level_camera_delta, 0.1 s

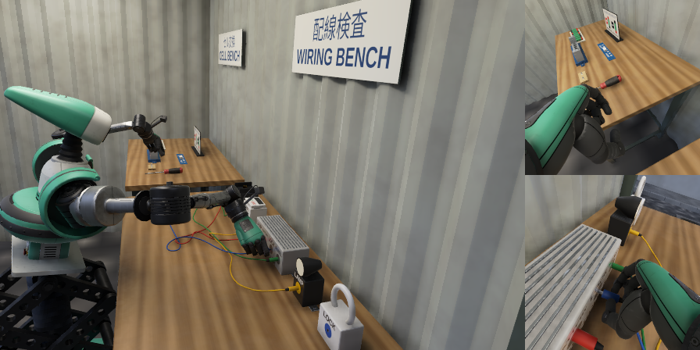R 35 597 1044, 38 91 15, 38 -1 -93, 2, tips 19 34 106, 19 58 108, 6 45 63, -10 43 56, -22 42 51. L -449 452 1679, 42 90 10, 23 0 -97, 15, tips 17 -26 107, 17 -68 108, 6 -44 74, -10 -40 66, -21 -39 59. Base. Camera 625, 2 30 95, 100 -5 0

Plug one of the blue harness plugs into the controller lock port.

R504500502500500500498t500505497i501495497m500500500r500500500l500500500 L500500500500500500501t500500500i500500500m500500500r500501500l500500500 B500500500
